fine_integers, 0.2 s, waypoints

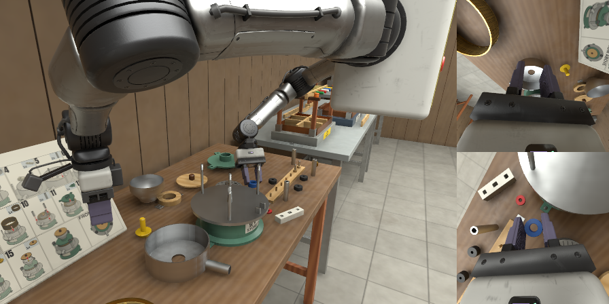R 346 -19 83, -45 45 -77, 71 71 0, 31. L 423 484 189, 0 0 -100, 85 -52 0, 30. Base. Camera -71 789 505, 50 -79 -34, -84 -54 1
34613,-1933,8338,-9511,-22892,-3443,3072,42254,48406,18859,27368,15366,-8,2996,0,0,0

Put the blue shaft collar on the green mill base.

34567,-438,13510,-9472,-22870,-3444,0,42277,48418,18871,27370,15366,-1,2996,-6,3,0
